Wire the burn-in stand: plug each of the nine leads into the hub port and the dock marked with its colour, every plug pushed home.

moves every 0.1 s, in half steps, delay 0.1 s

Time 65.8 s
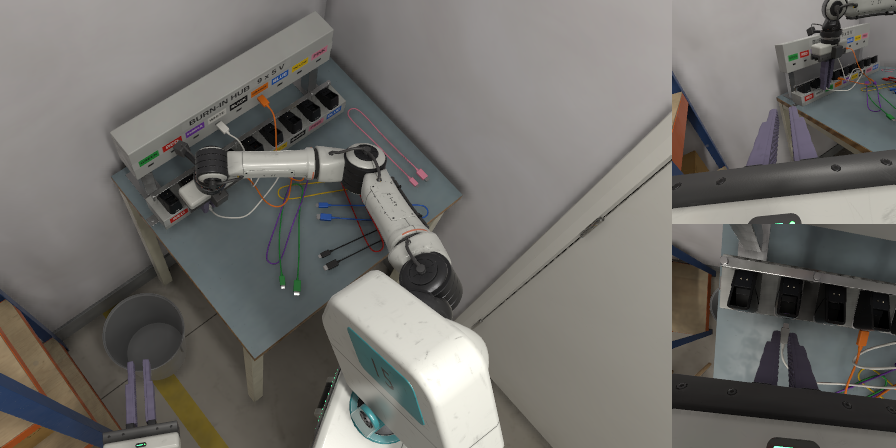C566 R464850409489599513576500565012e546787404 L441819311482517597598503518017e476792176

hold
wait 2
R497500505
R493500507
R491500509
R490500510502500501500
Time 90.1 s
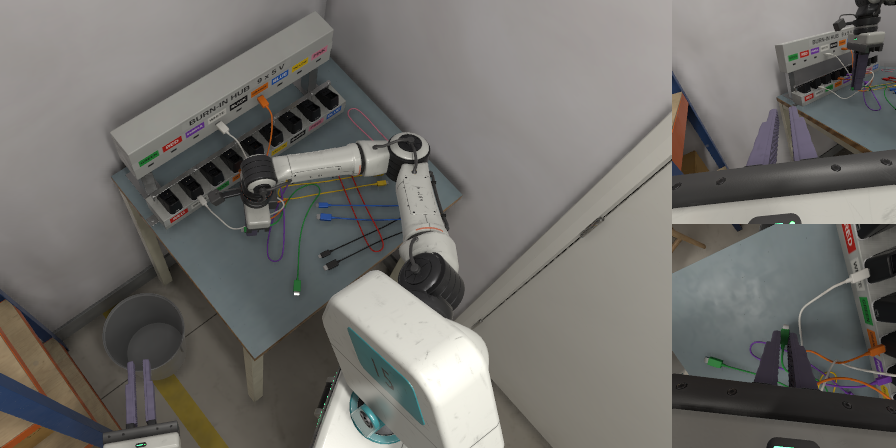C566 R488847397493600499498501600012e566784410 L441819311482517597598503518017e476792176

R466492542502578501500
R466494542503578500500
R467500540500572500500
R471504538502562501500
R474510533502544501500
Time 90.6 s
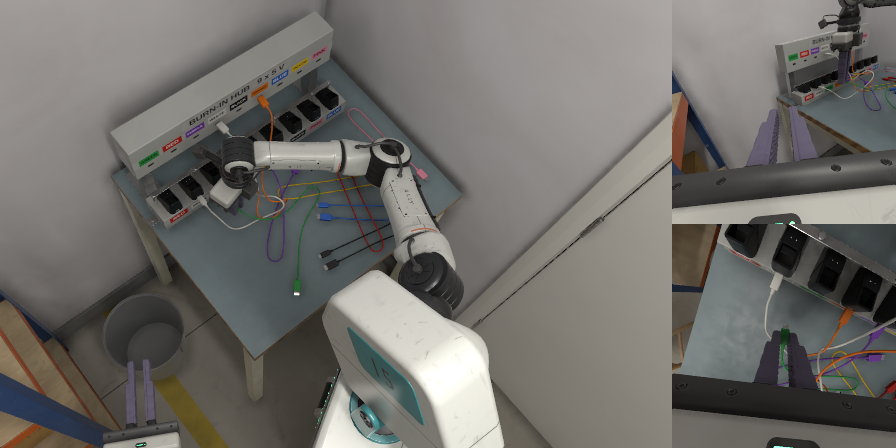C566 R479846409495600504564500577012e556787407 L441819311482517597598503518017e476792176

R475512529502524501500
R479516527500510500500
R482518522
R486514517502500501500
R492508511
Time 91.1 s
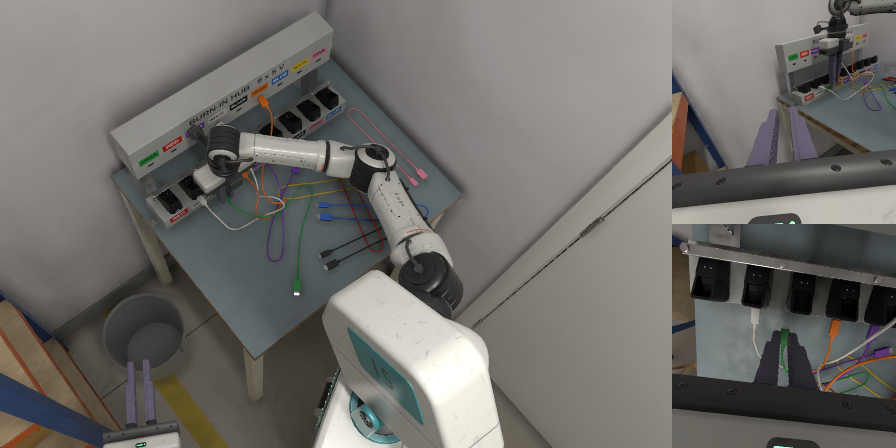C566 R473850416496600505576500565012e550788405 L441819311482517597598503518017e476792176

R501504508
R507502507
R511500508
R511500508
R509500509
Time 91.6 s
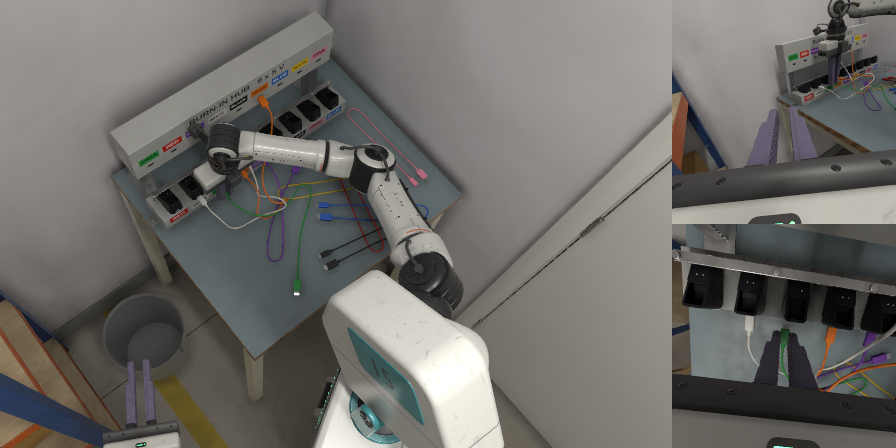C566 R474850419495600506576500565012e552788406 L441819311482517597598503518017e476792176

hold
R503500502
hold
hold
hold
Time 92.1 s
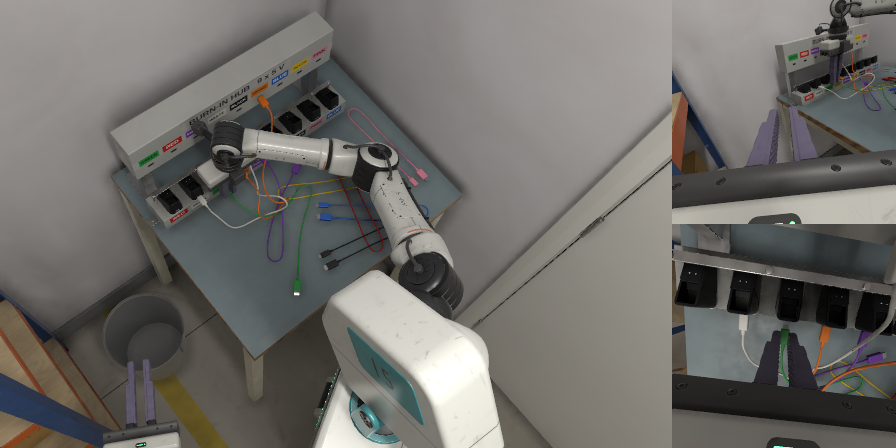C566 R475850419495600506576500565012e553787406 L441819311482517597598503518017e476792176

R495500504
R493500507
R491498509
R491498509
R490500510502500501500
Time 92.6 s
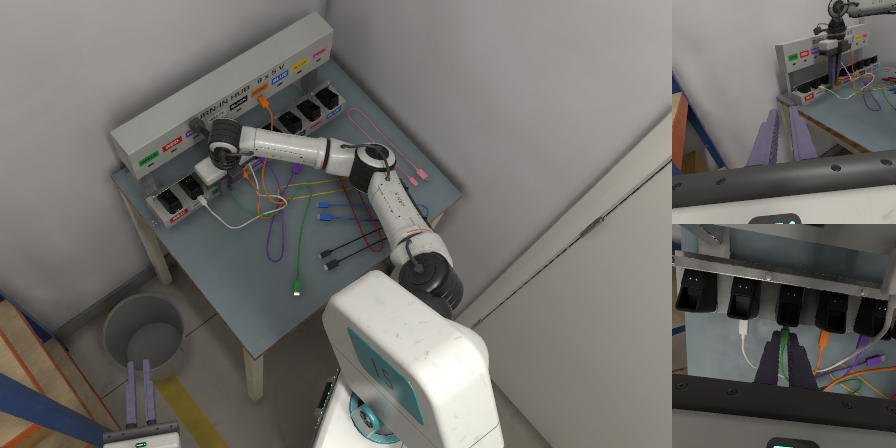C566 R474850421496600505576500565012e550787406 L441819311482517597598503518017e476792176

R489500512505500503500
R487500515
R484500518
R482500522504502505500
R481500523505502506500
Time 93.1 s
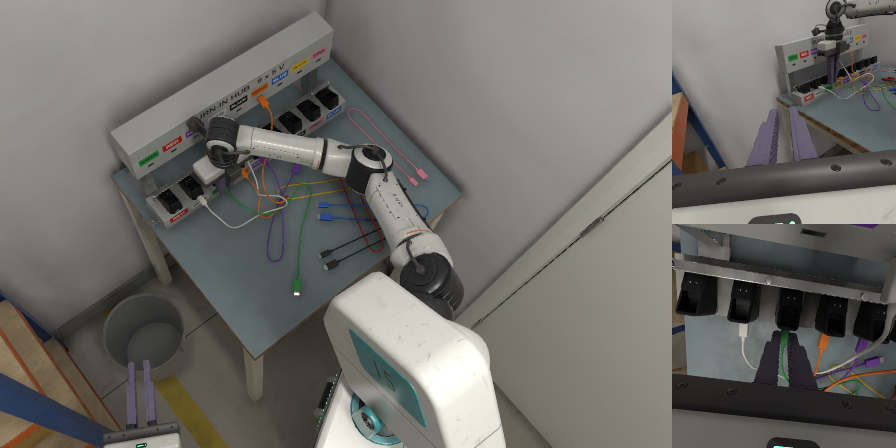C566 R473850422496600505576499565012e549787405 L441819311482517597598504518017e476792176

R483500520
R483500520507500507500
hold
hold
R491500513504500505500
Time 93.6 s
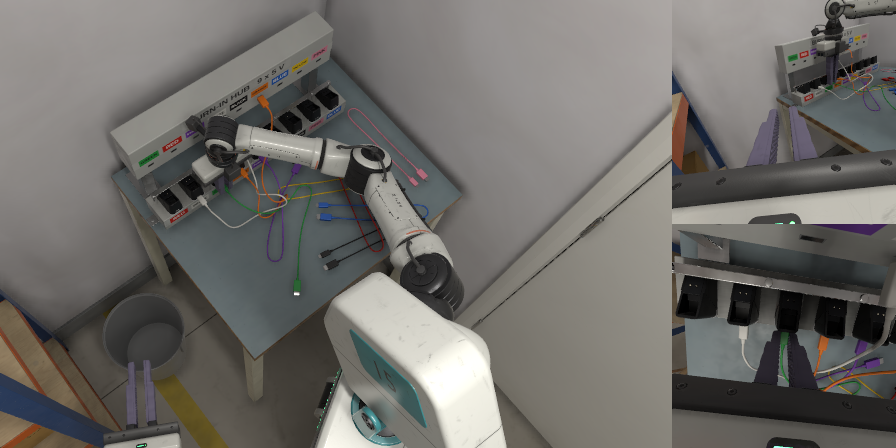C566 R473850422496600505576499565012e548787405 L441819311482517597598504518017e476792176

R495500507502500504500
R499500502
R502500497502500501500
R502500497500500500500
hold
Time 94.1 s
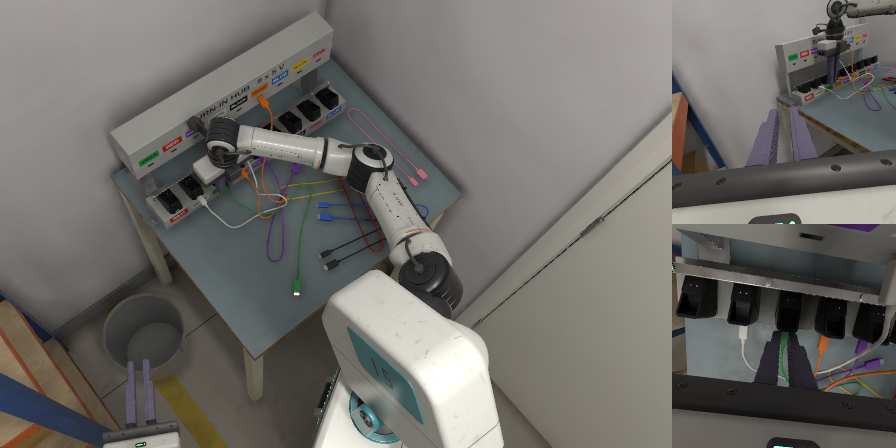C566 R473850422495600506576500565012e550787406 L441819312482517597598503518017e476792176

hold
R502500497498500499512
hold
hold
hold
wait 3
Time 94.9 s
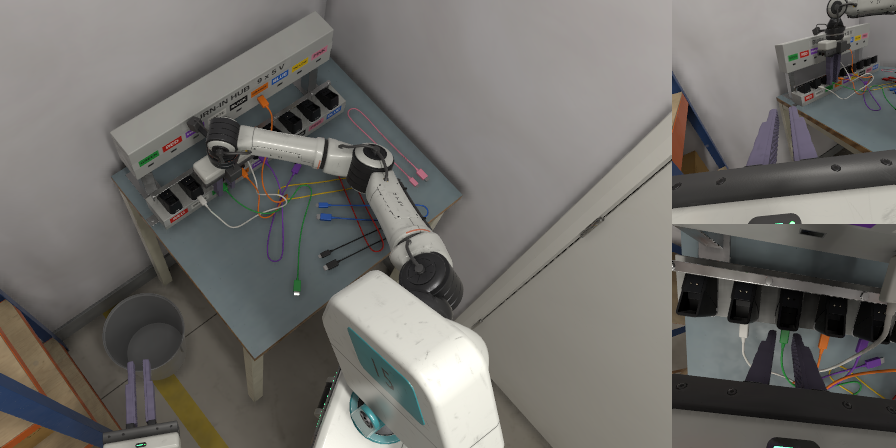C566 R473850421496600506576500565024e550787405 L441819311482517597598503518017e476792176

hold
R501496498
R501490498
R503474495
R506454492
R513442492500502500500
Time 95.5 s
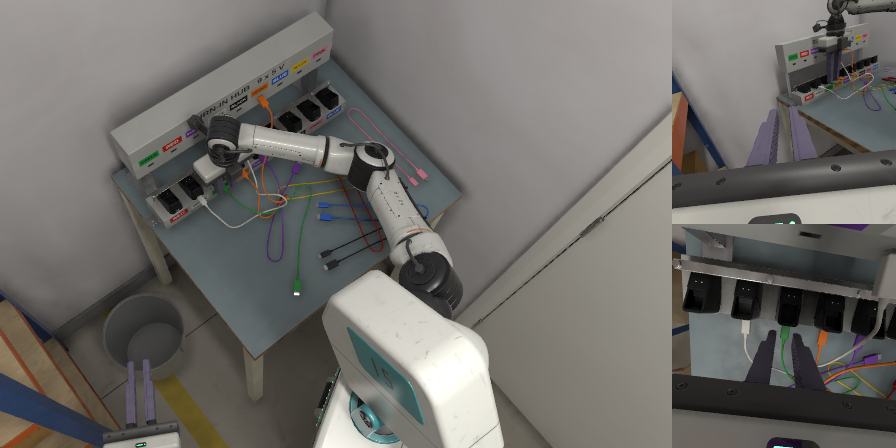C566 R474845420496600506576500565024e551785406 L441819311482517597598503518017e476792176

R520442492500506500500
R536454501500520500500
R560474513502538501500
R584490523503552502500
R600498532503564502500
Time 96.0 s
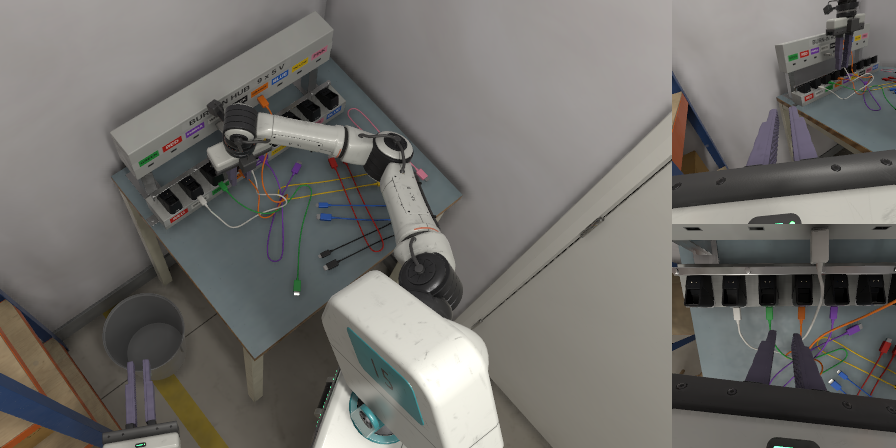C566 R487835422496600509591500542024e564781410 L441819311482517597598503518017e476792176

R609500536504572501500
R614500537506576499500
R608508535506572499500
R597520532504566498500
R570538533502552497500
